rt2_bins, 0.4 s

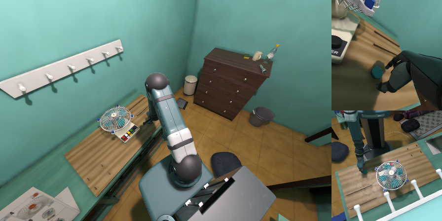R 573 -65 837, 5 -1 -100, 99 -15 5, 33, tips 15 14 124, 15 80 126, 6 44 74. Base. Camera 5 131 1666, 54 -35 -77, -54 -84 0

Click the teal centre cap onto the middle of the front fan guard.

0 131 131 125 128 128 129 166 128 128 128 128 128 128 128 128 128 128 128 128
